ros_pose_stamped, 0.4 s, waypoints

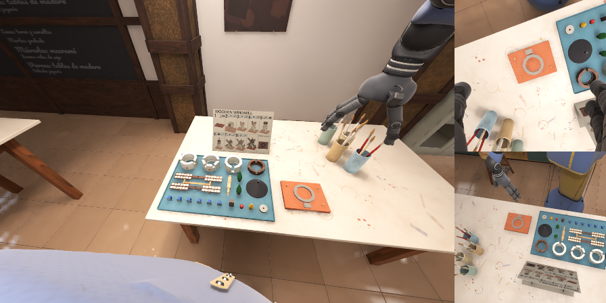R 691 -148 486, 0 0 -100, 0 100 0, 152, tips 0 -92 177, 15 90 178, -15 90 178. Base. Head 28 44. Camera 129 32 787, 63 35 -69, 48 -88 -1
pose: {position: {x: 0.6906, y: -0.1479, z: 0.4862}, orientation: {x: -0.001, y: -1.000, z: -0.001, w: 0.001}}
gripper: {position: 0.1523}
thumb: {thumb_x: 0.0000, thumb_y: -0.0918, thumb_z: 0.1767}
index: {index_x: 0.0152, index_y: 0.0901, index_z: 0.1782}
middle: {middle_x: -0.0152, middle_y: 0.0901, middle_z: 0.1782}
base: {forward: 0.0000, left: 0.0000, turn_left: 0.000}
head: {pan: 0.496, tilt: 0.763}

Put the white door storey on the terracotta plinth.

pose: {position: {x: 0.6913, y: -0.1477, z: 0.4861}, orientation: {x: 0.000, y: -1.000, z: -0.001, w: 0.001}}
base: {forward: -0.0183, left: 0.1180, turn_left: -0.011}
